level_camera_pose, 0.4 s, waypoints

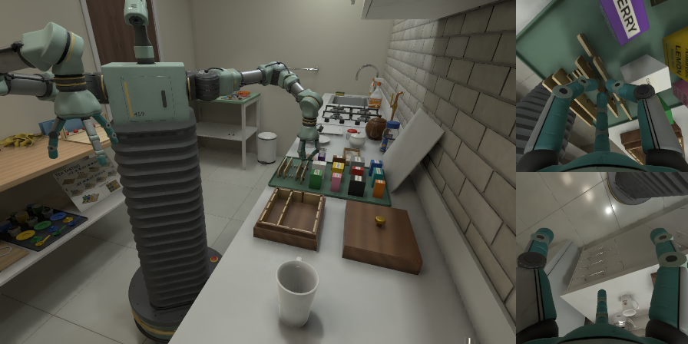R -422 250 622, 0 100 0, 96 0 27, 142, tips 0 -82 147, 71 41 147, -71 41 147. L 220 458 1088, -1 100 0, 95 0 -32, 14, tips 0 15 146, 13 -8 147, -13 -7 147. Base. Camera 533, 1 44 90, 100 -1 0
R395562406500600500596500527142t500500500i500500500m500500500 L555615522499600500595500468014t500500500i500500500m500500500 B500500500

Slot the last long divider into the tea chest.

L556622522499600500595500468014
